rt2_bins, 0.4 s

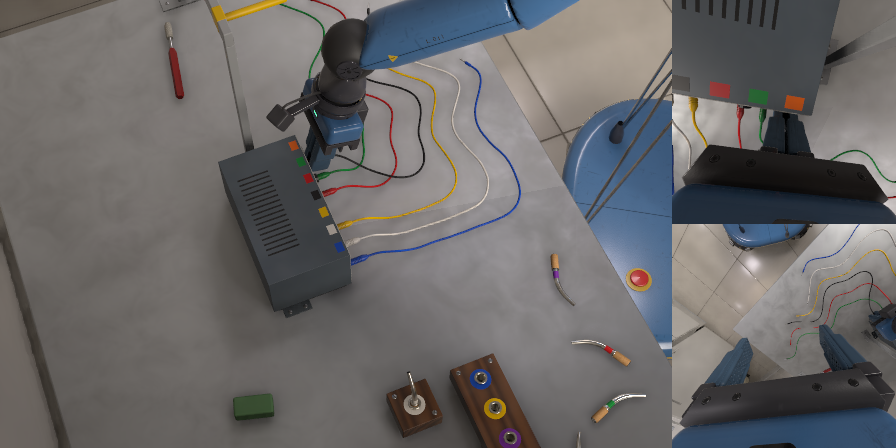R 522 33 285, 0 0 -100, 0 100 0, 94. L 624 333 38, 22 14 -97, 55 -84 0, 7. Base. Camera 383 1136 1360, 13 -47 -88, -98 -20 -4

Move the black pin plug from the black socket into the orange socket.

0 128 128 128 128 128 128 0 128 128 129 128 128 128 208 128 128 128
